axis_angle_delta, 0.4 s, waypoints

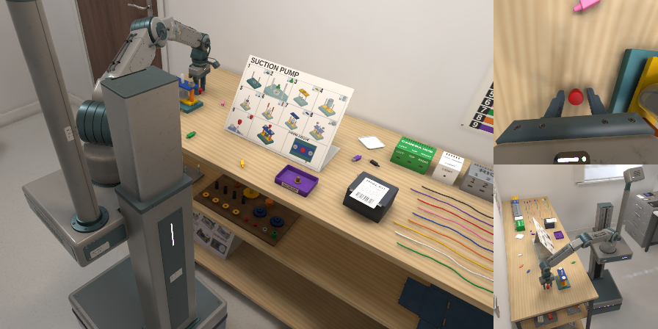R 358 -615 19, 1 2 -100, -28 96 1, 44. Base. Camera -739 370 751, 49 -62 -62, -75 -66 7

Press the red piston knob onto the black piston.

position: 0.1 0.0 0.0; rotation: -0.84 -0.53 0.07 0.1; gripper: 1.0
base: 0.0 0.0 0.0
